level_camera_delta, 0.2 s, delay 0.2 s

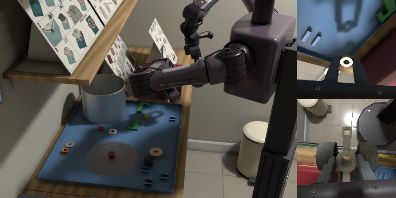R 243 785 1584, 26 96 5, 4 4 -100, 41. L 109 927 1496, 10 87 48, -48 -38 79, 25. Base. Camera 1008, 0 52 85, 100 -1 0

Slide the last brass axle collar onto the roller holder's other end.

R469506471498505501490 L504485468530549530475 B500500500
